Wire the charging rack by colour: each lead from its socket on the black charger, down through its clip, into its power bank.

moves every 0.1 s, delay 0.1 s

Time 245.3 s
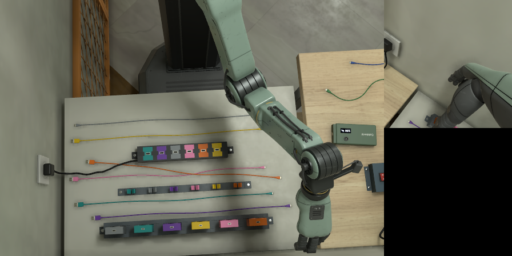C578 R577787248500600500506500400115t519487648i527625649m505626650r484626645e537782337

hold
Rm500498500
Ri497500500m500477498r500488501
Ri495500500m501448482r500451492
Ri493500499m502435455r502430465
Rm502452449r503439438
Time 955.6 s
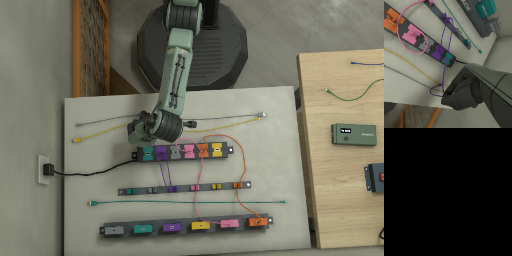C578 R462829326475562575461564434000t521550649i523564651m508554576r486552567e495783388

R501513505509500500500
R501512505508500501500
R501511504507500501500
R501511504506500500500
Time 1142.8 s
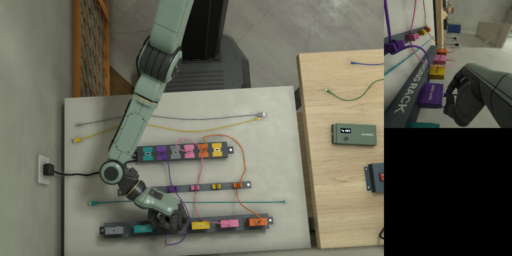C578 R485829237519551416596472505000t519549626i525565631m508554575r486552568e478770350

R499507500500500498500
hold
hold
hold
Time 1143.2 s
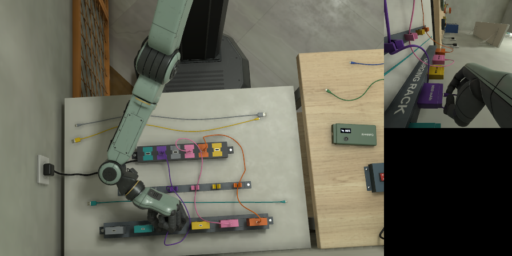C578 R485829237520550416595470505000t519549626i525565631m508554575r486552568e478769349

hold
R500508501
hold
R500508502
hold
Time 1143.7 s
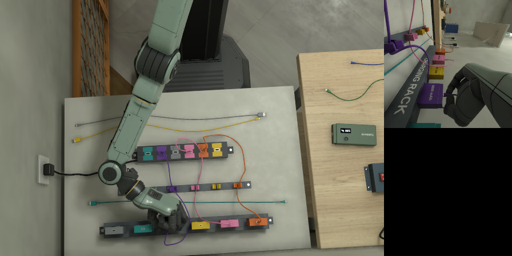C578 R485829237520550416595470505000t519549626i525565631m508554575r486552568e478769349

R499509501501500498500
R499509501501500497500
R499508501500500497500
hold
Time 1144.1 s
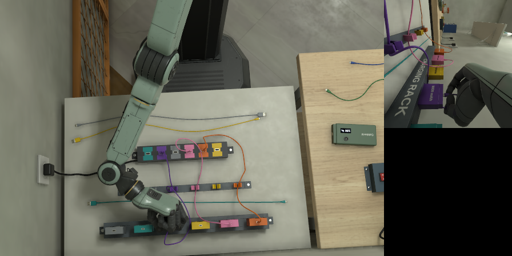C578 R485830237522549416594466505000t518550626i525566631m508554575r486552568e477767347

R500508501500500502500
R501508501500500504500
R501508502500500505500
R500508502500500506500
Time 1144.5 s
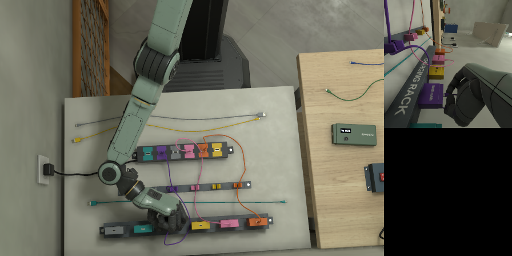C578 R485830237519551416596472505000t518550626i525566631m508554575r486552568e478769349

R500508501
hold
R499508500500500498500
R498507501500500496500
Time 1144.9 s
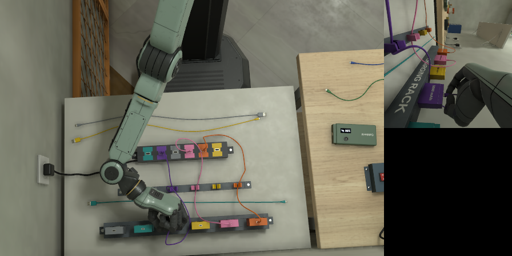C578 R486830237519551416596473505000t518550626i525566631m508554575r486552568e479770350

R498507501501500497500
hold
hold
R499508501500500497500
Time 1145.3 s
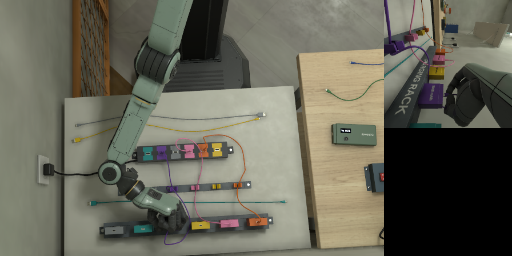C578 R485830237521551416595470505000t518550626i525566631m508554575r486552568e478769349

R499509501500500495500
hold
R500508502501500501500
R501508502500500504500
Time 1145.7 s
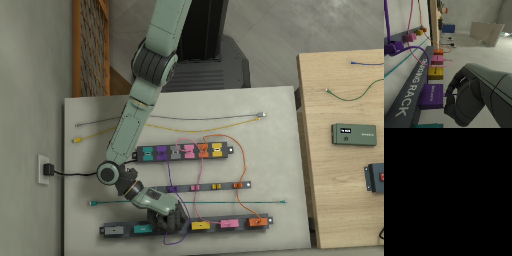C578 R485830237522550416594467505000t518550626i525566631m508554575r486552568e476767348

R501509501500500505500
R500508499
R500508498
R499509498500500498500
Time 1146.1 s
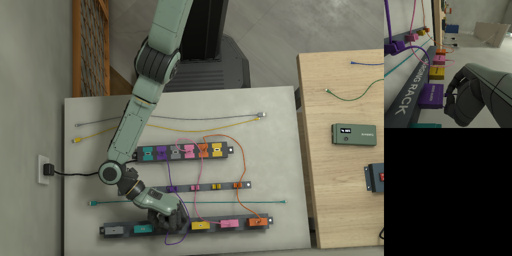C578 R485830237520551416595470505000t518550626i525566631m508554575r486552568e478768348

R499507498500500496500
R499506500501501495500
R499506502501500495500
hold
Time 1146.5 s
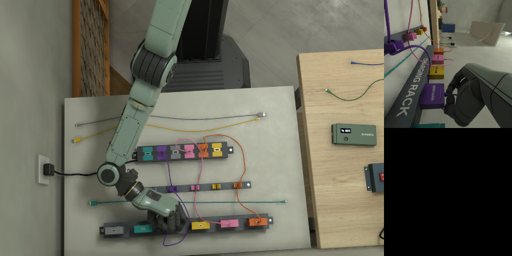C578 R485830236524550416593464505000t518550626i525566631m508554575r486552568e475764344

R500506502500500501500
R500506502500501503500
R500506502500501503500
R500506501500500502500
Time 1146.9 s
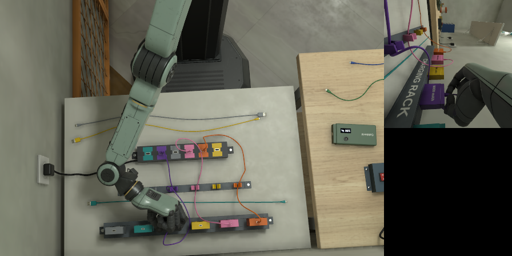C578 R485830237522550416594466504000t518550626i525566631m508554575r486552568e476767347

R500506501
hold
hold
R500505501500500501500t506511495
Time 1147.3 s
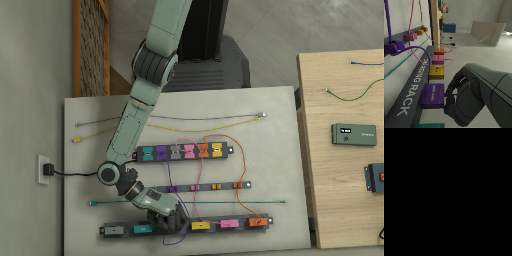C578 R485830237522550416594466505000t518550626i525566631m508554575r486552568e476767347

R500504500500500502500t505506498i501491494m500499503r500499502
R500503500500500504500t504495501i499502498m500498508r500499506
R500501500499500505500t503487503i498510499m500500510r500497511
R500499500499500505500t504486504i499511500
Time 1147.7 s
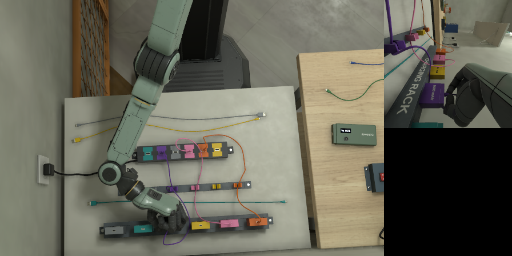C578 R485830237519551416596472505001t521542627i524572630m508553584r487549576e478769350

R500498500499500505500t502489502i499509500m500501505r500499506
R500497502499500505500i499503500
R501497504500500505500t501496500m500500502r500500501
R500495507500500505500t499500500m500500502
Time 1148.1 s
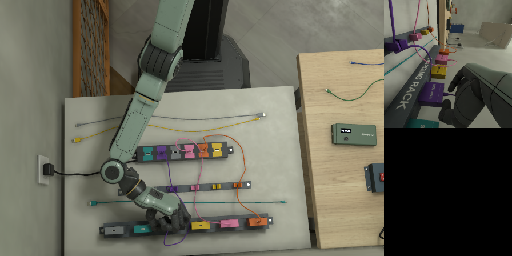C578 R485829238515552416598480505012t523534629i523577630m508553587r487549580e481772354

R500493512499500506500t499501500
R499490519499500505500t499502500
R499487524500500504500m500499501
R498483527500500504500
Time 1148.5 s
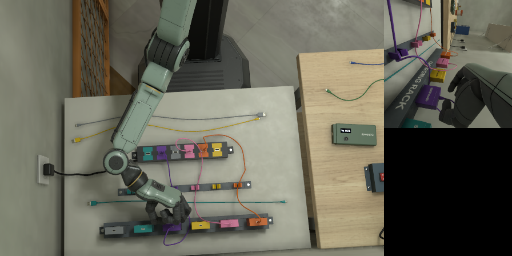C578 R484825245511553416599487505011t522535629i523577630m508553589r487548580e485779364

R498482527499500504500i500499500
R499485521499500503500
R499490514500500502500
R499496506
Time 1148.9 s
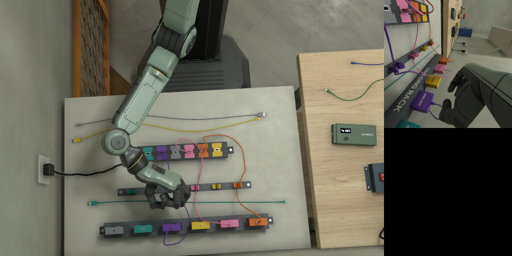C578 R484818255508553416600492505009t522536629i523577630m508552589r487548580e489783374

R500499501
hold
hold
R497498501503502498500
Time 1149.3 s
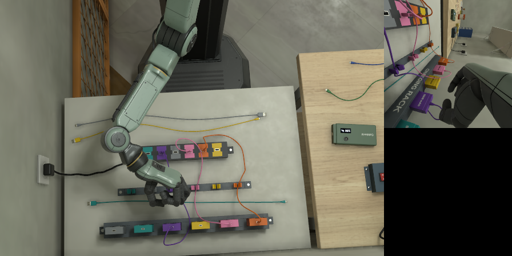C578 R484818255508553416600492504009t522536629i523577630m508552589r487548580e489783375

R493496503507505496500
R487493506513510493500
R483490508517515491500
R482488509519517489500
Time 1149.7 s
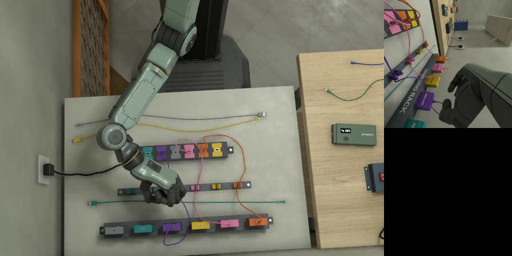C578 R478815258502567426598483488009t522536629i523577630m508552589r487548580e489783375

R481488510520519488500
R481487510520520488500
R482487509519521488500
R483487509518522487500
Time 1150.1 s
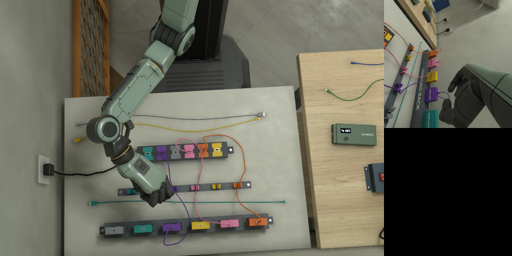C578 R470811264498586449584474453009t522536629i523577630m508552589r487548580e487783375

R483488509517523487500
R484488509516523488500
R485489509515523488500
R485490508515524488500
